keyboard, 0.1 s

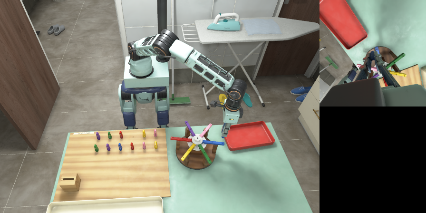R 300 948 689, 0 100 -1, -15 -1 -99, 11. Base. Camera 1131, -2 74 67, 100 2 0

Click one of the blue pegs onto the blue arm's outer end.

> a1 f3 s7 l1 x11
